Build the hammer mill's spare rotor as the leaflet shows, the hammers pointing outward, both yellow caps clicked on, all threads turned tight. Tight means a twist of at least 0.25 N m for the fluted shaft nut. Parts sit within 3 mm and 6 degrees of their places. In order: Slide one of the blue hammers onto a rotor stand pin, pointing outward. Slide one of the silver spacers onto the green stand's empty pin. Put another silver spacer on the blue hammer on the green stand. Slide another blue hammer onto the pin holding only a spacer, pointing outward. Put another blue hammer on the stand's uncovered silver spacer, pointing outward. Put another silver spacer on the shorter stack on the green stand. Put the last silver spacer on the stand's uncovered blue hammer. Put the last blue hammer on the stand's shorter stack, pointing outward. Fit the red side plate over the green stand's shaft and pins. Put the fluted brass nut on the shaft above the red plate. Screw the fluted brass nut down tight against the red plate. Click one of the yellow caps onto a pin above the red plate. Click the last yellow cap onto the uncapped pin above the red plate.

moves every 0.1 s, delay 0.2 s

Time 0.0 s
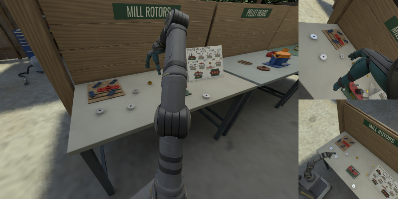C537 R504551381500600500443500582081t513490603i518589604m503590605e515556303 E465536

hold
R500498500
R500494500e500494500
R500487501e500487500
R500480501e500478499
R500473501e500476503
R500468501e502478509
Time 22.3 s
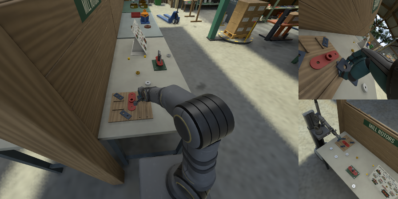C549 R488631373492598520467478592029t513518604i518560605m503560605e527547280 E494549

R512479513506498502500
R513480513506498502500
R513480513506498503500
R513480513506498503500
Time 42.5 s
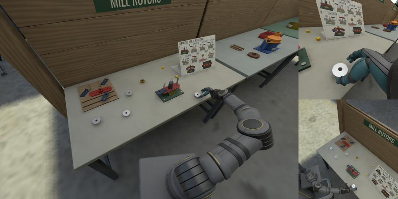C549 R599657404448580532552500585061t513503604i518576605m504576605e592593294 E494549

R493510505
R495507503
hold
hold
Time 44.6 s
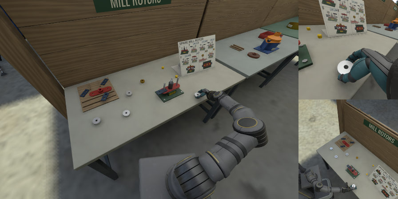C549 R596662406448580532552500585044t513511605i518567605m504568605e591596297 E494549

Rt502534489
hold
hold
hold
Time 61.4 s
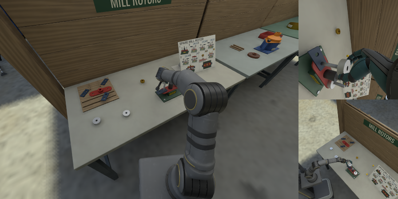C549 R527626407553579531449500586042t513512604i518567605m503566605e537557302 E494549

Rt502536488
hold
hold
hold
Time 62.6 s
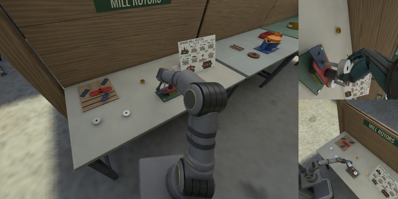C549 R527627407553579531449500586042t512512604i518567605m503566606e537557302 E494549

R499503501
R499505501
R500505501
R500505500
R501506500
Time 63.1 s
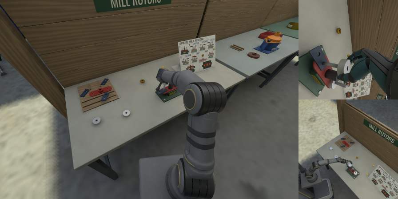C549 R527628408553579531450500586042t512512604i518567605m503566606e537557303 E494549

R501507500
R501506500
R500505500
R500504500
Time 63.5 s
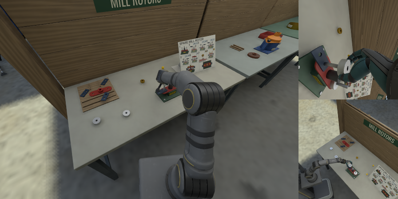C549 R527630408553579531449499586042t512512604i518567605m503566606e536558304 E494549

hold
hold
hold
hold
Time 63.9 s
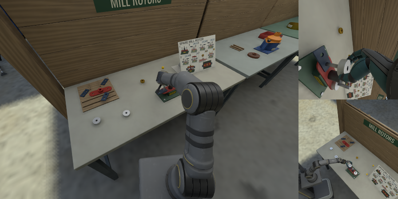C549 R527632408553579531449500586042t512512604i518567605m503566606e536558304 E494549

R500502500
R500505500
R500511500
R500516500
R500520500
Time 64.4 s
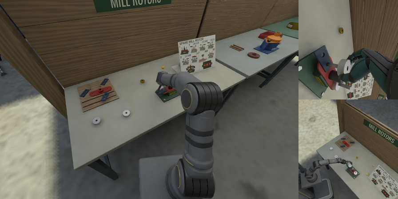C549 R527633408553579531450500586042t512512604i518567605m503566606e536558304 E494549

R500522500
R500522500t505536488e497508508
R500521500e499508508
R500518500
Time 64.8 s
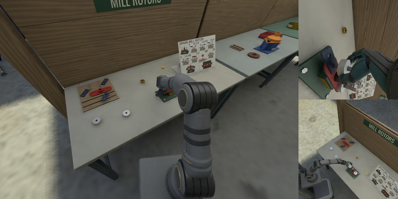C549 R527640408553579531450500586042t512512604i518567605m503566606e534560306 E494549

R500514500
R500508500
hold
hold
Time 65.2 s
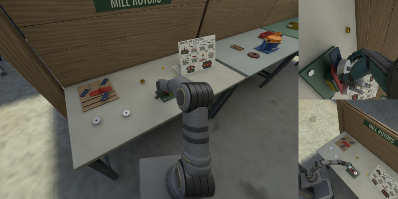C549 R527646408553579531449500586042t513512604i518567605m503566606e534562309 E494549

R500500500
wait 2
Rt503528493i499482497m501490498
Rt501510499i500494499m500497499
Rt500499500i500501500m500501500
Rt500499500i500501500m500501500
Rt500499500i500502500m500502500
R501500500t501499500i500502500m500502500
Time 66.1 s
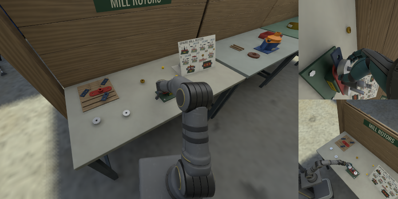C549 R527646408553579531449500586046t512510605i518568605m503568606e534563309 E494549

Rt501494500i500506500m500505500
Rt501491499i500508500m500507499
Rt500494500i500505500m500505500
Rt500498500i500501500
Rt500501500
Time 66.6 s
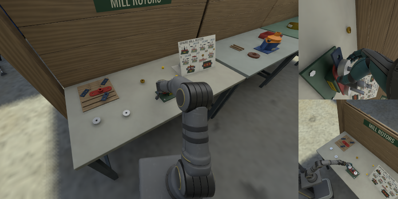C549 R527647408553579531449500586059t513503604i517575605m503574605e534563309 E494549

Rt500502500
Ri500499500
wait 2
R500496500
R500491500501500501500
R497484499501502503500
R493480498502504506500
R485481497505509511500
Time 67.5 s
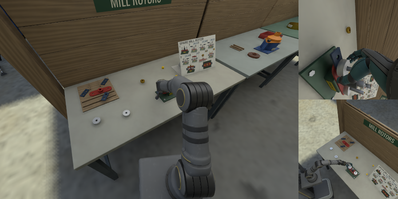C549 R527646408552579531449499586059t513503604i517575605m503575606e534562309 E494549

R476484495508513516500
R468489493512517520500
R465492491515520523500
R463495491518521522500
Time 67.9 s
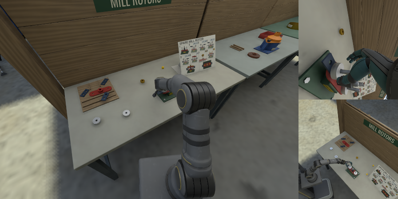C549 R522640407546583531458490590059t513503604i517575605m503575606e533560306 E494549

R463496490520522521500
R465497491521521518500
R469497491520520515500
R477499493516516511500
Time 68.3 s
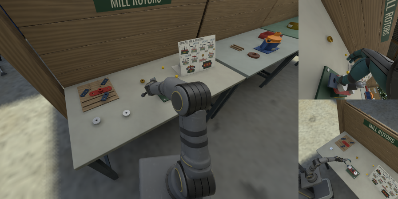C549 R509638404533586538485465592059t513503604i517575605m503575606e528559304 E494549

R485499495511511507500
R493499498506506504500
hold
R500500500501501500500
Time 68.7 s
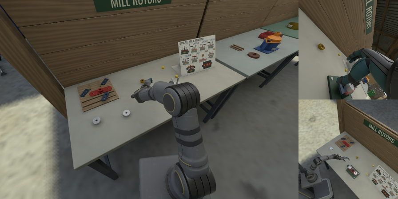C549 R500637401529582549510446584059t513503604i517575605m503575606e523562306 E494549

hold
hold
hold
B498505500
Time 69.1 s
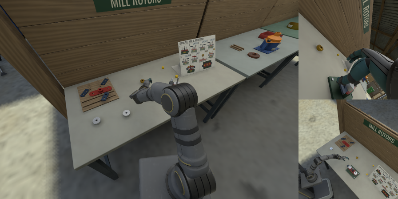C549 R499637401529581551513444582059t513503604i517575605m503575606e522563307 E494549

B495513500
B492523500
B489532500
B485541500
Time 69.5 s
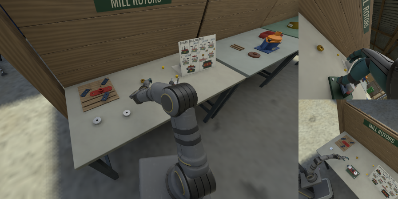C549 R499637401529581550513445582059t513503604i517575605m503575606e521563307 E494549

B482549501
B480556501
B478561500
B477565500
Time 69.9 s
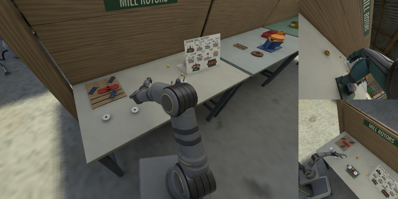C549 R499637401529581550513445582059t513503604i517575605m503575606e521563307 E494549

B476568500
B475569501
B475569501
B476567501
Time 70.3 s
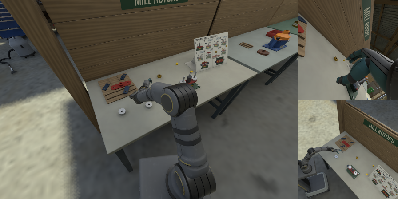C549 R499637401529581551513444582059t513503604i517575605m503575606e522563307 E494549

B478563500
B479559500
B481553500
B483546500
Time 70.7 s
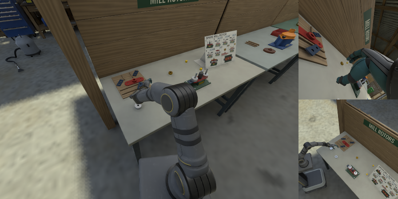C549 R500637401529581551512444582059t513503604i517575605m503575606e522563307 E494549

B486538500
B489530501
B493520501
B497510500
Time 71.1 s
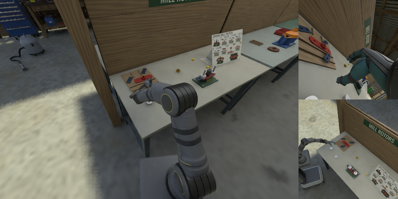C549 R500637401529581551512444582059t513503604i517575605m503575606e522563307 E494549

B500505498
B501508494
B503515488
B504524482
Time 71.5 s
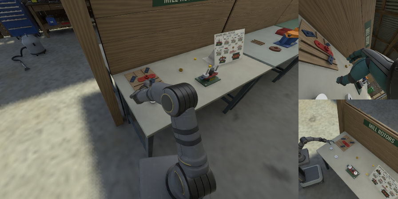C549 R500637401529581551513444582059t513503604i517575605m503575606e522563307 E494549

B506532476
B507540471
B509547466
B510553461
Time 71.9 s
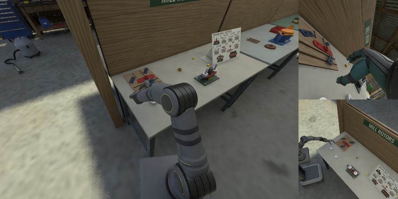C549 R499637401529581551513444582059t513503604i517575605m503575606e521563307 E494549

B512558457
B513562453
B514566450
B514570448
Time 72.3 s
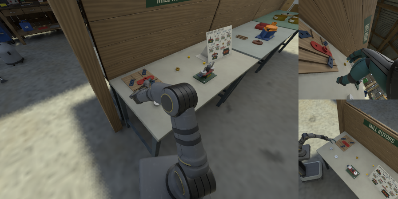C549 R499637401529581551513444582059t513503604i517575605m503575606e521563307 E494549

B515573446
B516574445
B516574444
B516574444
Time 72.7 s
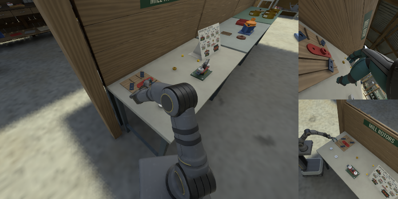C549 R499637401529581551512444582059t513503604i517575605m503575606e522563307 E494549

B515574445
B515572447
B514569449
B514565451
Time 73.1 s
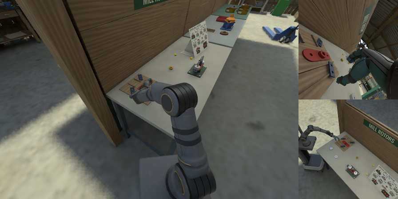C549 R499637401529581551512444582059t513503604i517575605m503575606e522563307 E494549

B512561454
B511556458
B510550463
B509544468
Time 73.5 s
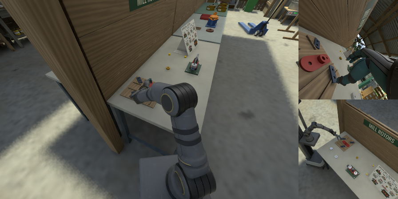C549 R500637401529581550512444582059t513503604i517575605m503575606e522563307 E494549

B507537472
B505530478
B504522484
B502514490
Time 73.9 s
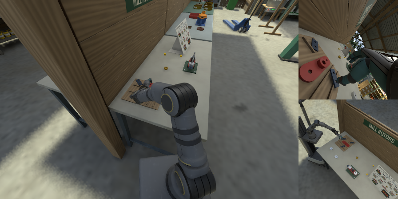C549 R500637401529581550512444582059t513503604i517575605m503575606e522563307 E494549

hold
hold
hold
hold
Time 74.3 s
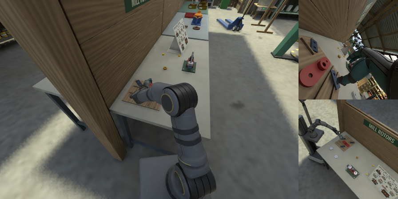C549 R500637401529581550512444582059t513503604i517575605m503575606e522563307 E494549

hold
Ri500501500m500499499
Rt500497500i499504500m500488496
Rt500492500i497510500m501470483
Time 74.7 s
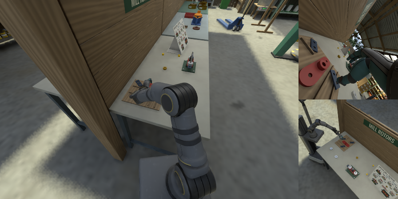C549 R499637401529581550512444582059t513503604i517575605m503575606e522563307 E494549

Rt500488499i496511499m501466468
Rt500489499i496510498m501474465
hold
hold
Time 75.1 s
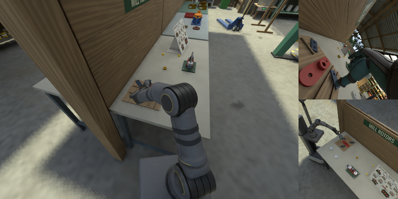C549 R499637401529581550512444582057t512495604i514585605m504543583e522563307 E494549

Rm501499494
hold
hold
R499500500499502502500t500505501i500490499
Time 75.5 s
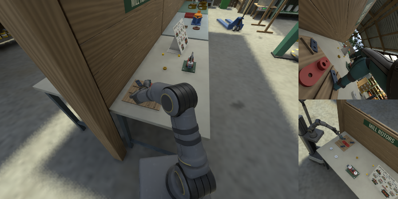C549 R499637401529581550512444582060t512490603i513589604m505536564e522563307 E494549

R497502499498505504500t500509500i500484492
R492504498495511508500t500511495i500484488
R487507496493516513500t500513488i500490488
R482510494491521517500t500511487i500497494
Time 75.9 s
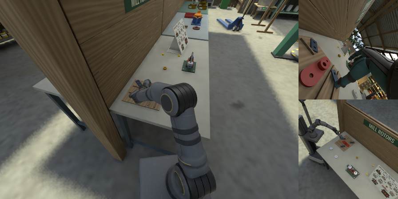C549 R499637401529583548517446582047t512496604i513575600m506536563e521563307 E494549

R480512493491524521500t501508495i501497498m500500499
R479513492491525523500t500509501i501490497m500500498
R479513492493525524500t500502498i500499500m500501500
R478514491494525525500t500505497i500496499m500500499
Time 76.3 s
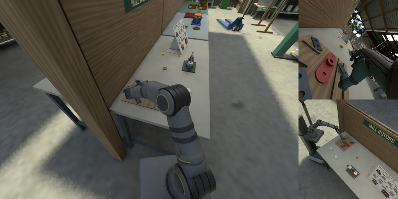C549 R493641399521592534546460579031t513509593i513568591m506536562e519567310 E494549

R478514490496524526500t499498496i499505501m500500501
R479515490498522525500t500498498
R482516492500519522500
R486515495501515516500
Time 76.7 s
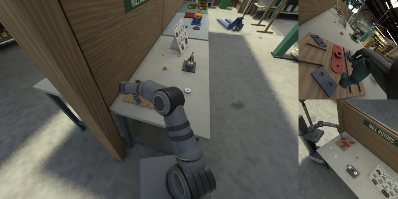C549 R484646395501597524576484563026t513513591i513566591m506536562e516572314 E494549

R490514498501510511500t500499500
R495510500
R498507501
R500503501500500501500
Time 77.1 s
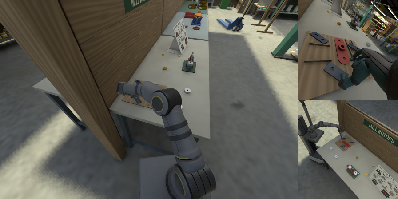C549 R479651393487596526587499549029t513511591i513568591m506536563e515576316 E494549

hold
hold
hold
hold
R502499500
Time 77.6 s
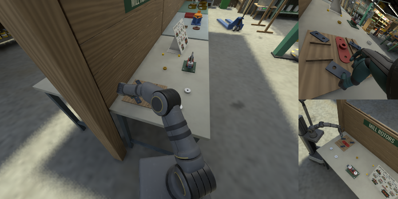C549 R478653394485595526587500549029t513510591i513568591m506536563e515577316 E494549

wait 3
R501504501
R500509503
R499517505
R498522507
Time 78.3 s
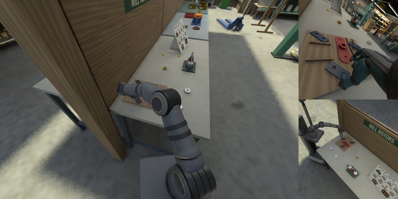C549 R478653394486595526587500549029t513510591i513568591m506536563e515576316 E494549

R497525507e495520509
R497523507e496520508
R498518505
R499512503
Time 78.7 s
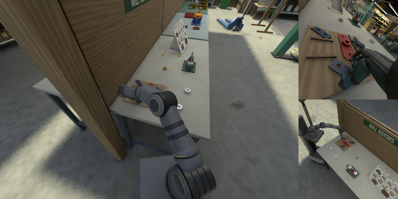C549 R477660396486596526587500549029t513510591i513568591m506536563e513581318 E494549

R500506501
hold
hold
Rt500502500i500497500
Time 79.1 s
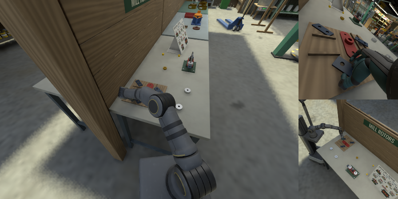C549 R477664397485595526587500549029t513510591i513568591m506536563e512585320 E494549

Rt501505500i501495500
R501501501
R501500501t500505500i500495500
Ri501495500
Rt500503500i501495500
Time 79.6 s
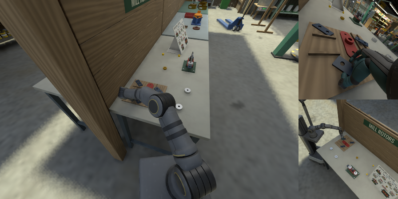C549 R477664397485595526587500549025t514513591i514564591m506536563e512585320 E494549

Rt499497500i500495500
Rt500499500i500499500
Rt499502500i500498499m500500498
Rt500505499i500498498m500500497
Ri501496498
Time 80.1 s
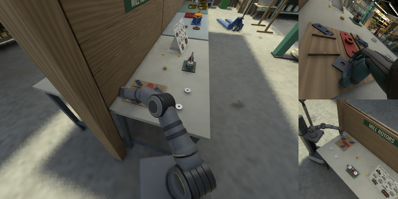C549 R477664397486595526587500549021t514514590i514559592m506536563e512586320 E494549

Rt501505499i501495499m500500497
Rm500500497
Rt500504499
Rm500500497
